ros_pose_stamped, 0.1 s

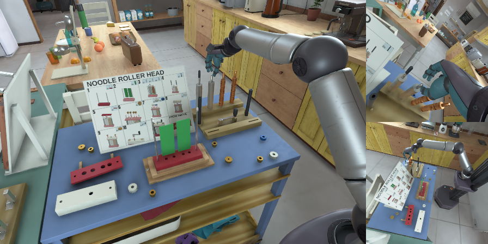R 808 18 228, 17 1 -99, 98 9 17, 23, tips 15 28 124, 23 65 125, 6 66 125, -10 40 66, -21 39 60. Base. Camera -2 435 645, 75 -25 -61, -34 -94 -3
pose: {position: {x: 0.8082, y: 0.0179, z: 0.2276}, orientation: {x: 0.673, y: 0.735, z: 0.062, w: 0.058}}
gripper: {position: 0.0228}
thumb: {thumb_x: 0.0149, thumb_y: 0.0278, thumb_z: 0.1245}
index: {index_x: 0.0234, index_y: 0.0654, index_z: 0.1255}
middle: {middle_x: 0.0058, middle_y: 0.0656, middle_z: 0.1250}
ring: {ring_x: -0.0100, ring_y: 0.0401, ring_z: 0.0661}
little: {little_x: -0.0212, little_y: 0.0387, little_z: 0.0595}
base: {forward: 0.0000, left: 0.0000, turn_left: 0.000}

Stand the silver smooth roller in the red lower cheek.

pose: {position: {x: 0.8078, y: 0.0180, z: 0.2252}, orientation: {x: 0.673, y: 0.734, z: 0.062, w: 0.058}}
gripper: {position: 0.0204}
thumb: {thumb_x: 0.0149, thumb_y: 0.0302, thumb_z: 0.1245}
index: {index_x: 0.0234, index_y: 0.0629, index_z: 0.1255}
middle: {middle_x: 0.0058, middle_y: 0.0636, middle_z: 0.1251}
ring: {ring_x: -0.0104, ring_y: 0.0402, ring_z: 0.0658}
little: {little_x: -0.0206, little_y: 0.0389, little_z: 0.0588}
